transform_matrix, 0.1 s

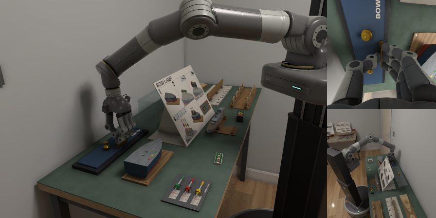R 656 -291 862, -5 12 -99, -66 74 12, 0, tips 0 -12 176, 30 8 179, 0 9 178, -30 10 178. Base. Camera 820 664 1334, -33 -88 -35, -93 36 -2
matrix: -0.748 -0.662 -0.048 0.656 -0.662 0.740 0.117 -0.291 -0.042 0.120 -0.992 0.862; gripper: 0.000; thumb: 0.000 -0.012 0.176; index: 0.030 0.008 0.179; middle: 0.000 0.009 0.178; ring: -0.030 0.010 0.178
base: 0.000 0.000 0.000

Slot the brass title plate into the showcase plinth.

matrix: -0.748 -0.662 -0.047 0.657 -0.662 0.740 0.119 -0.292 -0.044 0.120 -0.992 0.862; thumb: 0.000 -0.003 0.172; index: 0.030 0.002 0.176; middle: 0.000 0.007 0.176; ring: -0.030 0.005 0.176
base: 0.000 0.000 0.001
